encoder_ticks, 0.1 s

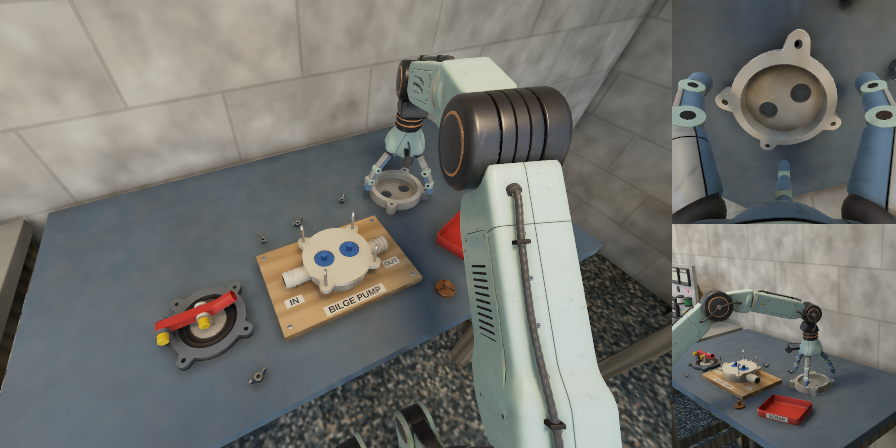R joints 22 36 61 5 72 -54, 561 -227 52, 1 0 -100, 86 51 1, 142, tips 0 -88 143, 76 44 143, -76 44 143. Torso joints 156. Base. Camera 54 178 546, 62 -28 -73, -41 -91 0
2302,2456,2747,2103,2864,1432,142,0,-88,143,76,44,143,-76,44,143,156,0,0,2048

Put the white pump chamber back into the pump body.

2302,2460,2754,2103,2853,1432,142,0,-88,143,76,44,144,-76,44,143,156,0,0,2048
